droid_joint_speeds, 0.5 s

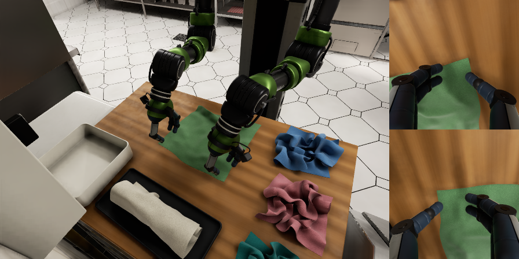R joints -13 10 100 -13 -73 -161, 570 -129 36, -3 0 -100, -99 11 3, 37, tips 0 -28 145, 12 27 147, -12 27 147. L joints -12 15 93 9 -70 166, 602 97 36, -3 2 -100, 90 -43 -3, 38, tips 0 28 146, 12 -27 147, -12 -27 147. Torso joints 686. Base. Camera 960 251 600, -57 -39 -72, -50 87 -7

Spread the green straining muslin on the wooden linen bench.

[0.00, 0.00, -0.02, 0.00, 0.01, 0.01, 0.70, 0.000, 0.000, 0.000, 0.000, 0.000, 0.000, 0.000, 0.000, 0.000, -0.01, 0.00, -0.02, 0.00, 0.02, 0.00, 0.70, 0.000, 0.000, 0.000, 0.000, 0.000, 0.000, 0.000, 0.000, 0.000, 0.000, 0.000, 0.000, 0.000]
